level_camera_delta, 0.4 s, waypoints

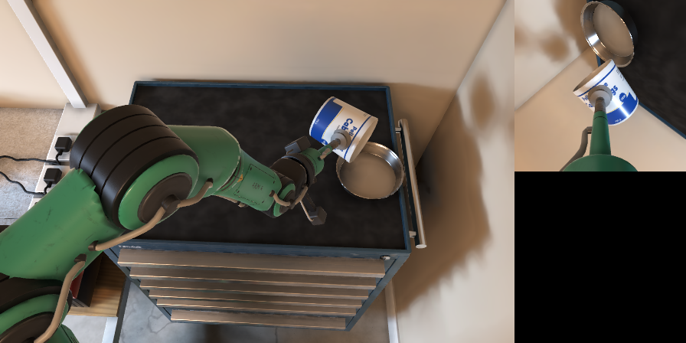R 150 737 511, 55 48 69, -70 71 6, 0. Camera 880, -3 86 51, 100 3 0

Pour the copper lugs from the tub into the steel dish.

R514500492518516524500
